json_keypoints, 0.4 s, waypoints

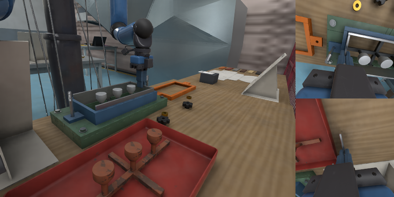R 532 -489 62, 0 0 -100, -8 -100 0, 6. L 366 60 95, 0 1 -100, -8 -100 -1, 6. Base. Camera 754 -464 279, -52 78 -36, 82 57 5
{"right": {"points": [531.9, -488.8, 182.3, 532.7, -475.9, 62.3, 530.7, -501.5, 62.2]}, "left": {"points": [366.0, 59.2, 215.4, 364.9, 47.2, 95.3, 367.1, 72.8, 95.5]}, "base": [0.0, 0.0, 0.000]}

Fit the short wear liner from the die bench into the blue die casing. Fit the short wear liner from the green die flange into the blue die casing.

{"right": {"points": [529.9, -434.8, 237.5, 530.4, -425.4, 117.4, 529.5, -445.3, 117.5]}, "left": {"points": [365.9, 59.7, 215.0, 364.9, 50.3, 95.0, 366.5, 70.2, 95.1]}, "base": [0.1, 0.0, 0.000]}
